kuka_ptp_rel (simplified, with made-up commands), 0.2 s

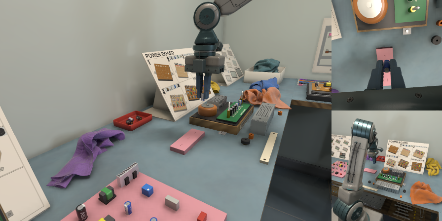R joints 11 28 33 98 -17 58 -63, 556 118 939, 1 1 -100, -100 0 -1, 11. Torso joints 442. Base. Camera 309 660 1105, 56 -76 -35, -81 -58 -4

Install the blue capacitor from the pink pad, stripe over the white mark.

PTP_REL {A1 5.36, A2 -3.13, A3 0.08, A4 3.51, A5 1.70, A6 -0.86, A7 -5.36}
GRIP(8.2)
